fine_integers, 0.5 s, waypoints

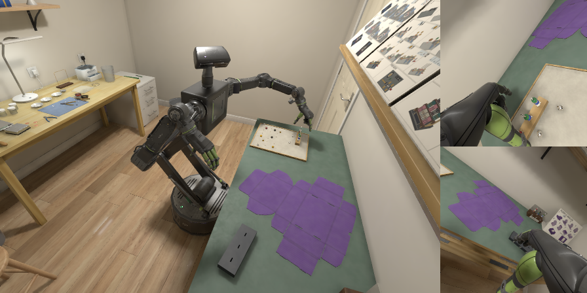R 256 -440 251, 0 0 -100, 100 0 0, 96, tips 15 -12 123, 21 106 124, 4 106 125, -13 107 122, -28 104 102. L 573 324 119, 0 0 -100, -94 35 0, 71, tips 15 12 123, 15 -105 124, 6 -44 74, -9 -40 65, -21 -40 59. Base. Camera 588 -1036 835, -32 73 -60, 89 45 6
25573,-44036,25082,-22202,-22195,1,9600,1494,-1204,12306,2112,10566,12424,395,10633,12532,-1255,10669,12162,-2815,10436,10223,57286,32358,11927,-17847,25800,19,7120,1502,1189,12311,1547,-10511,12360,603,-4351,7448,-948,-3979,6548,-2130,-3951,5914,0,0,0

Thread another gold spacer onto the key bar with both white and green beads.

25559,-44048,25080,-22208,-22201,-3,9600,1492,-1200,12307,2112,10562,12425,393,10631,12533,-1256,10665,12164,-2816,10434,10224,55576,32658,11970,-16172,26871,28,3483,1525,-1105,11328,1651,-7450,10756,593,-4321,7463,-952,-3980,6552,-2077,-3960,5857,-24,7,2
